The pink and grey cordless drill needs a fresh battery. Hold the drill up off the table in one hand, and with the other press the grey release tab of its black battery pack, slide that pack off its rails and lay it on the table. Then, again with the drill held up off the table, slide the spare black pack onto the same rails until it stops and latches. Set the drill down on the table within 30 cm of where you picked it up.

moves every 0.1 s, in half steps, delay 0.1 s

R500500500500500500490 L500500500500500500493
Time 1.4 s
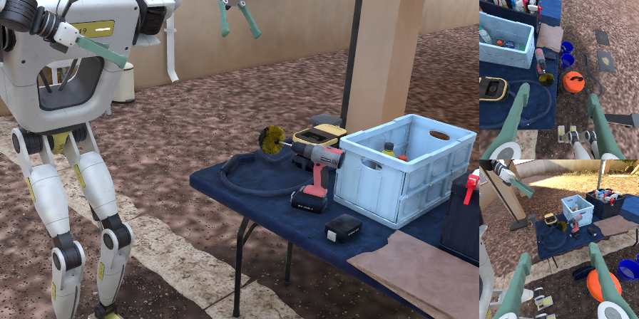C524 R422579588573548549554503416124e318581510 L506579682532576444423487437124e454536793

R510502501 L507498495500498500500
R527502502501500498481 L517496489501496498486
R551504504502500494500 L532494477503492500500e545480475
R571508505504502493500 L546490468503490500500e570484460
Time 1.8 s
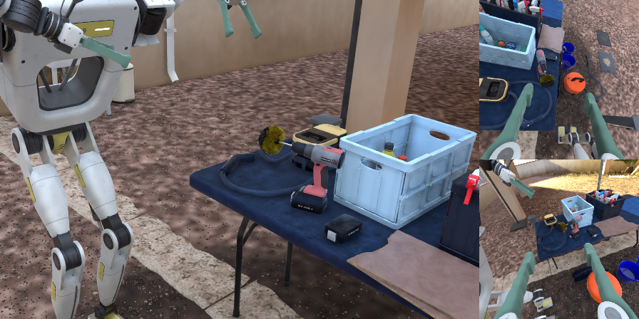C524 R426579588573547549554503416105e321582510 L508578680534577446424488436110e456534792

R581510506505502491490 L551490462503488497493e573482454
R580510505505502491500 L549490463503488497500e550464453
R574508505504502493500 L546488468503488497500e519440456
R573506507502502491490 L546486468503488497493e502424452
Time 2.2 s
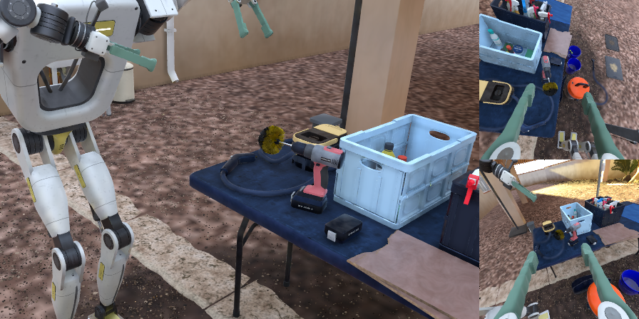C524 R443581589576541550554503416095e334588513 L519576672539578451430490429103e469528783

R583508507503502490500 L551484462503486497500e502420442
R594510506506502490500 L557486457503486497500e510428432
R605512505506504490500 L566486453503484497500
R611512508505504488500 L570484452503484497500
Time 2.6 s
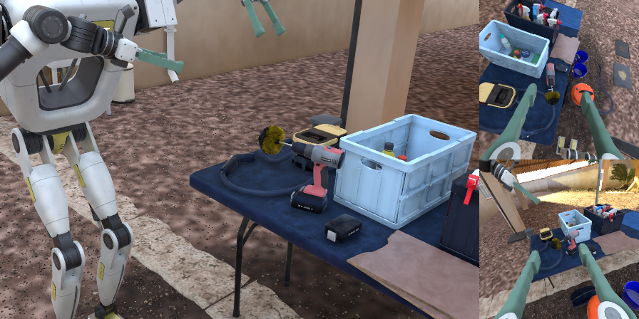C524 R462583591579534551554502416085e347595517 L530573664545579458438494422096e471511769

R613510509506504487500 L570482452504484495500
R610510509506502487500 L568480453504482495500e528462414
R606510508505502488500 L566480453504484495500e539482420
R600510506505504488500 L561484455503486497500e545496428
